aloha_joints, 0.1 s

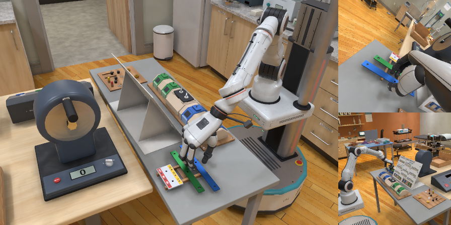R joints -34 28 88 -42 42 42, 678 359 38, -1 0 -100, 100 4 -1, 30, tips 22 41 177, 34 92 178, 9 92 178, -14 57 94, -31 55 85. Torso joints 321. Base. Camera 1107 1013 825, -34 -73 -59, -91 41 2
[-0.595, 0.490, 1.531, -0.740, 0.729, 0.733, 0.22, 0.022, 0.041, 0.177, 0.034, 0.092, 0.178, 0.009, 0.092, 0.178, -0.014, 0.057, 0.094, -0.031, 0.055, 0.085, 0.321, 0.000, 0.000, 0.000]

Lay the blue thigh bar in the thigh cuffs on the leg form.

[-0.594, 0.498, 1.540, -0.750, 0.709, 0.756, 0.22, 0.022, 0.041, 0.176, 0.034, 0.092, 0.178, 0.009, 0.092, 0.177, -0.014, 0.058, 0.094, -0.030, 0.055, 0.084, 0.321, 0.000, 0.000, 0.000]
